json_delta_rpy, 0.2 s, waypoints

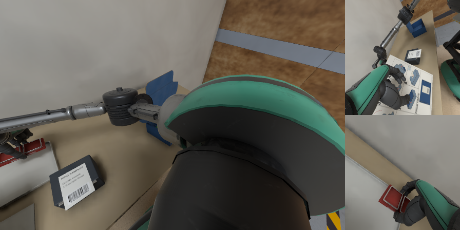R 649 -27 884, 2 0 -100, 96 -30 2, 52, tips 15 15 125, 23 82 125, 6 82 125, -10 42 56, -22 41 51. L 379 235 1053, 0 0 -100, -33 94 0, 37, tips 15 -21 124, 24 -73 125, 6 -72 125, -10 -40 66, -22 -39 59. Base. Head -62 41. Camera 85 -74 1321, 28 -67 -68, -88 -47 9

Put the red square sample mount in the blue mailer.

{"right": {"position": {"x": -28.0, "y": -30.7, "z": 27.1}, "rotation": {"roll": -0.1, "pitch": 0.2, "yaw": 4.9}, "grip": 0.39, "thumb": {"thumb_x": 0.6, "thumb_y": 25.6, "thumb_z": -5.5}, "index": {"index_x": -1.0, "index_y": -12.8, "index_z": -1.4}, "middle": {"middle_x": -0.5, "middle_y": -12.6, "middle_z": -2.4}, "ring": {"ring_x": -0.2, "ring_y": 0.2, "ring_z": -0.1}, "little": {"little_x": 0.8, "little_y": -0.8, "little_z": 0.5}}, "left": {"position": {"x": 0.0, "y": -0.8, "z": 0.3}, "rotation": {"roll": 0.1, "pitch": 0.0, "yaw": 0.0}, "thumb": {"thumb_x": 0.2, "thumb_y": -0.3, "thumb_z": -0.6}, "middle": {"middle_x": 0.0, "middle_y": -0.1, "middle_z": -0.3}, "ring": {"ring_x": 0.0, "ring_y": -0.1, "ring_z": 0.3}, "little": {"little_x": 0.3, "little_y": 0.0, "little_z": 0.1}}}
